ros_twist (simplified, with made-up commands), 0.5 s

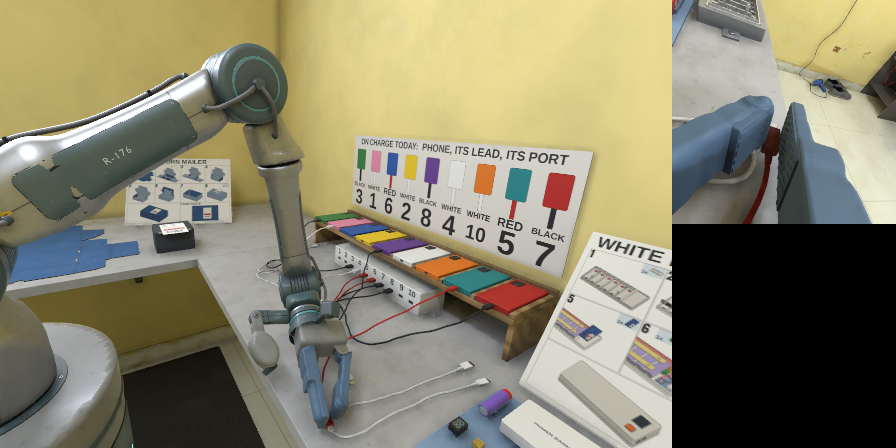R 454 -37 39, 5 -95 -31, -99 -10 13, 10. Base. Camera 378 -398 426, 21 94 -28, 98 -21 4

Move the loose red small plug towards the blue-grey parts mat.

twist: {linear: {x: -0.024, y: 0.085, z: -0.033}, angular: {x: -0.01, y: 0.00, z: -0.10}}
gripper: {position: 0.008}
cmd_vel: {linear: {x: 0.000, y: 0.000}, angular: {z: 0.000}}
